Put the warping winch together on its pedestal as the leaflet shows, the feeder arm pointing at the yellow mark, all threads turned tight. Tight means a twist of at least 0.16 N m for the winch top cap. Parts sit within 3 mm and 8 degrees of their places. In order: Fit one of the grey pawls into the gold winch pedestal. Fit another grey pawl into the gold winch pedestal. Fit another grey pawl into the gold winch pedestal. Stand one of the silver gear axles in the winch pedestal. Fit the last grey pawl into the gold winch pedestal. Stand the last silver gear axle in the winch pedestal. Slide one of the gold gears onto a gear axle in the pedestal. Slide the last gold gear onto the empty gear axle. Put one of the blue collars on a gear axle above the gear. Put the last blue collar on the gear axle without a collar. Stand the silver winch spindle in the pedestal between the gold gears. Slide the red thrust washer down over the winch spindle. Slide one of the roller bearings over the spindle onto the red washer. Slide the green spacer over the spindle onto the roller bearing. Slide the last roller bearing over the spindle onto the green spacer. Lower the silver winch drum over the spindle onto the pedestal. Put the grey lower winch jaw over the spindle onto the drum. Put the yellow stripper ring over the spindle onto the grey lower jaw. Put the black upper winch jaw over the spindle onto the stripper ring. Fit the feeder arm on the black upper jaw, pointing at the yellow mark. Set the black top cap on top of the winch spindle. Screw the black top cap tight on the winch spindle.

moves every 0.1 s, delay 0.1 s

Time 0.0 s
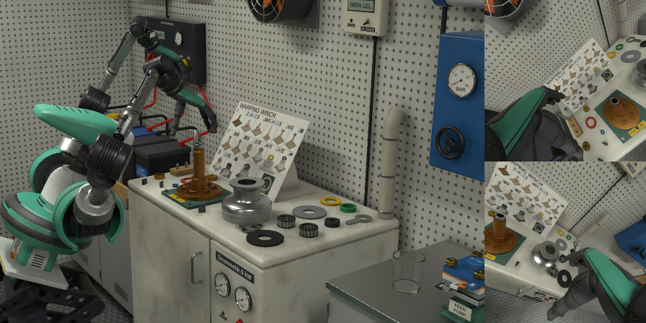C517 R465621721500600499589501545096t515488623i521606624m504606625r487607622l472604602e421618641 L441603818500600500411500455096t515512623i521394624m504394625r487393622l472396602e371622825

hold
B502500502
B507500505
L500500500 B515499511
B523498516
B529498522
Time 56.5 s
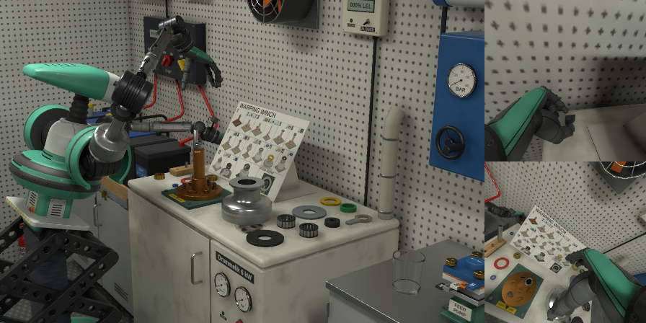C517 R466600787500600499581501558096t515488623i521606624m504606625r487607622l472604602e427588698 L504694904556574463430519431013t515473624i515433626m506456574r490460566l478461560e381657874

Lt500496500i500503500
Lt500494500i500505500
Lt500494500i500505500
Lt500495500i500506500
Lt500495500i500505500
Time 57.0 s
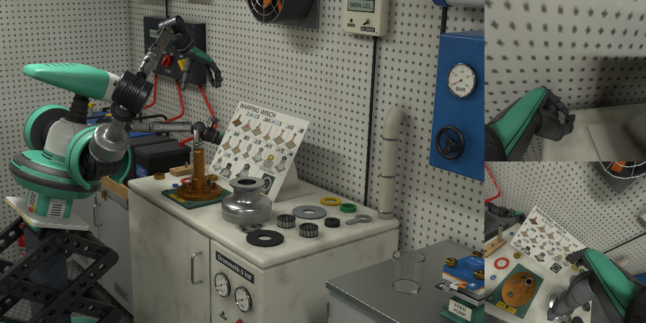C517 R466600787500600499581501558096t515488623i521606624m504606625r487607622l472604602e427588698 L503694904556574463430519431005t515467625i515438626m506456574r490460566l478461560e381657874

Lt500495500i501506500
Lt500498499i500503499
Lt501493497i502509497m500500499r500500499l500500499
Lt501487495i502514494m500500497r500500497l501500497
Lt502485495i503514495
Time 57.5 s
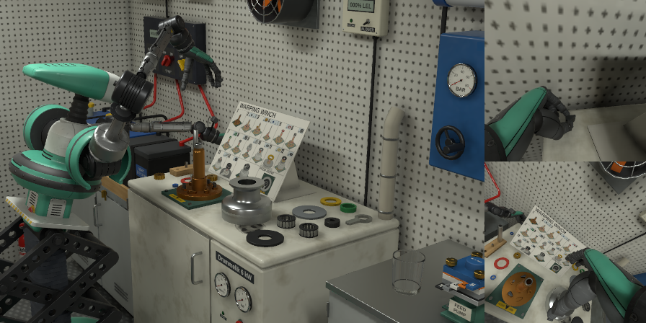C517 R466600787500600499581501558096t515488623i521606624m504606625r487607622l472604602e427588698 L503694904556574463430519431001t515465624i516442626m506456573r490460565l478461559e381657874

Li502513495m500500497r500500497l501499497
Lm500500497r500500497
Lm500500497l500500498
Lm500500497r500500497l500500498
hold
Lt502485495m500500497r499499497l500499498
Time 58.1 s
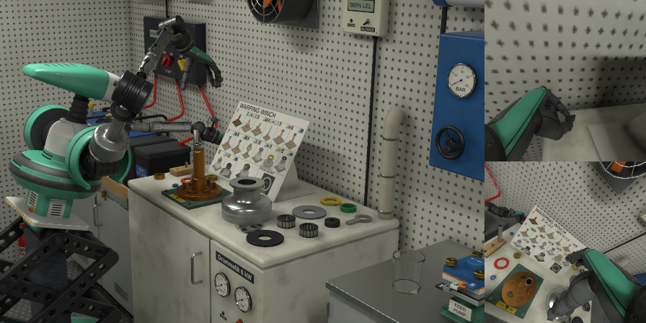C517 R466600787500600499581501558096t515488623i521606624m504606625r487607622l472604602e427588698 L503694904556574463430519431000t515465624i516443625m506456568r491460559l479460554e381657874

L499493500
L498482500m500500497l500499498
L492467499501498500500
L482457496501497502500m500499498r500499499
L472452490501494503500e462455527
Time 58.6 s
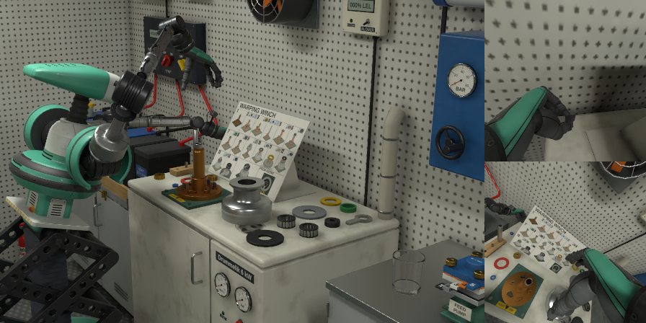C517 R466600787499600499581501558096t515488623i521606624m504606625r487607622l472604602e427589698 L502686904557574465431520430000t515465624i516443625m506456564r490459557l478459552e378653876

L464455482501492505500e457450522
L460460473501490505500r500499499
L459463465501490506500
L460468458501490506500
L462472453501490506500e474476503
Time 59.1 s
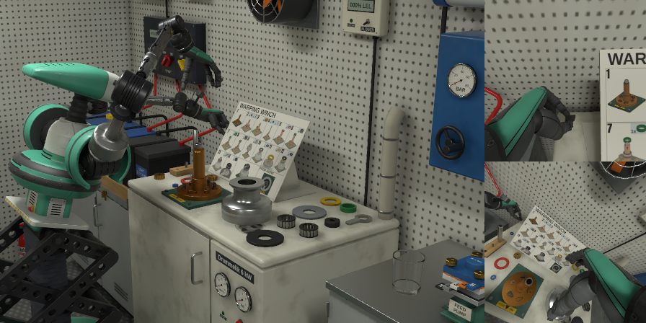C517 R466600787499600499581501558096t515488623i521606624m504606625r487607622l472604602e427588697 L484665893556579475441516421001t515465624i516443625m506455563r490457556l478459551e358632887

L464477448500490505500e481477499
L466481445500491504500e489478496
L468484442500492503500e494481495
L471489440500493502500e502483493
L473492438500494501500e508483491
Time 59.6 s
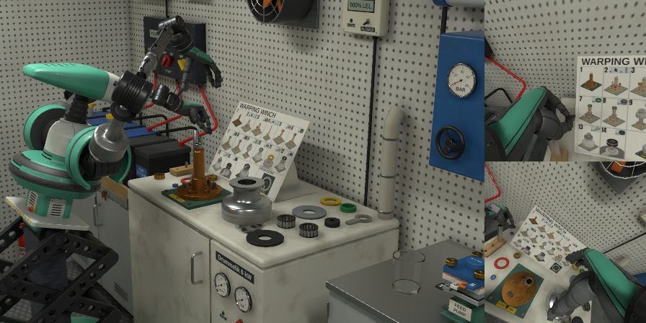C517 R466600787499600499581501558096t515488623i521606624m504606625r487607622l472604602e427589698 L466655867555582484454514412001t515465624i516443625m506455563r490457556l478459551e350622887

L475496437500494500500e515482488
L477499436500495499500e522483484
L480503435500496499500e528484481
L483508435500496498500e535485476
L485511435500497497500e540487471
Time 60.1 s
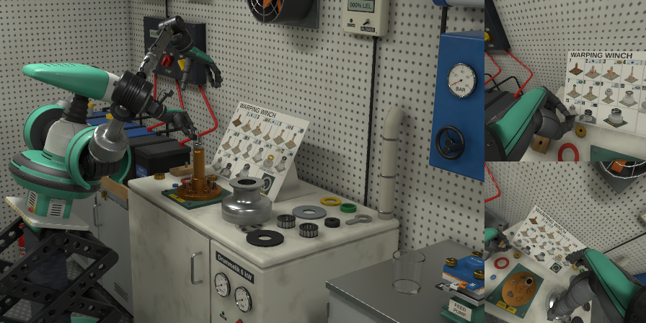C517 R466600787499600499581501558096t515488623i521606624m504606625r487607622l472604602e427589698 L455655836558581490463515408001t515465624i516443625m506455563r490457556l478459551e357613880

L487515435500497497500e544489465
L490520437500498497500e547494459
L495525439500498496500e548499455
L500530441500498496500e548506450
L505536446500499497500e547521452
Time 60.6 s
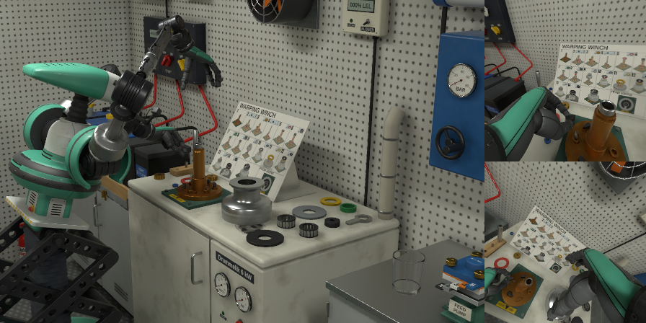C517 R466600787500600499581501558096t515488623i521606624m504606625r487607622l472604602e427588697 L450664805564576493469518407001t515465624i516443625m506455563r490457556l478459551e379609862

L511538453500499497500t503485495i502512496e545541461
L514537463500499498500e537550470
L514530474e526546478
L511520485e514531487
L505509494
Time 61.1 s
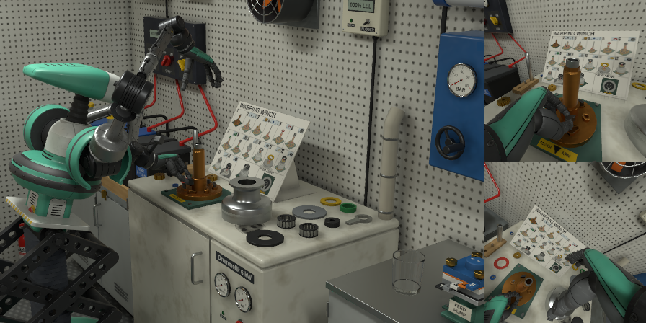C517 R466600787499600499581501558096t515488623i521606624m504606625r487607622l472604602e427589698 L456681786567574495471520406001t515464624i516443625m506455563r490457556l478459551e399626843

hold
L499500500
hold
hold
L500502501499502499500
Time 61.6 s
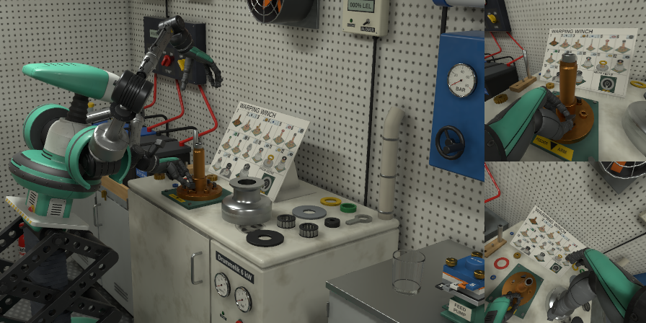C517 R466600787500600499581501558096t515488623i521606624m504606625r487607622l472604602e427588697 L457683785567574495471519406001t515464624i516443625m506455563r490457556l478459551e400630842

L500504501498504498500e499509509
L500506502497505498500e498513513
L500506501497505498500e498514513
L500504501498504499500e498511510
L500505500e500513505
